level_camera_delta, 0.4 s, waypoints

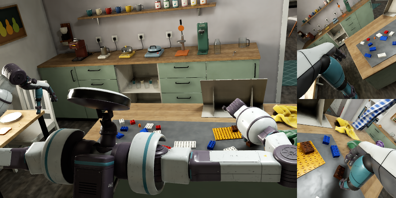R 459 887 1260, 1 100 0, 91 -1 41, 58, tips 21 19 153, 33 97 154, 9 98 154. L -626 567 1294, 0 100 0, -28 0 -96, 119, tips 21 14 152, 30 -130 154, 6 -130 154. Base. Camera 962, -5 42 90, 99 13 0

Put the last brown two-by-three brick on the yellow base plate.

R506529510500500500501t500500500i500500500m500500500 L501500501i500500500m500500500 B500500500
